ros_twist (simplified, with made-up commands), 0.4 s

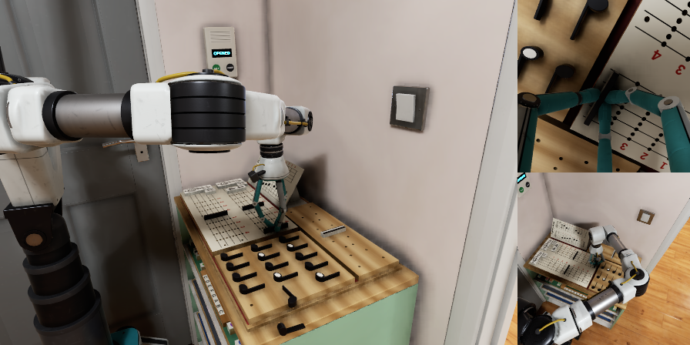R 575 -153 819, -1 -4 -100, -3 100 -4, 2, tips 0 -10 199, 4 4 198, -4 4 198. Base. Camera 280 -841 1249, 33 88 -34, 93 -37 -5

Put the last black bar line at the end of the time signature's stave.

twist: {linear: {x: 0.000, y: 0.000, z: 0.000}, angular: {x: 0.00, y: 0.00, z: 0.00}}
gripper: {position: 0.005}
thumb: {thumb_x: 0.000, thumb_y: -0.049, thumb_z: 0.017}
index: {index_x: 0.042, index_y: 0.041, index_z: 0.022}
middle: {middle_x: -0.046, middle_y: 0.034, middle_z: 0.024}
cmd_vel: {linear: {x: 0.000, y: 0.000}, angular: {z: 0.000}}
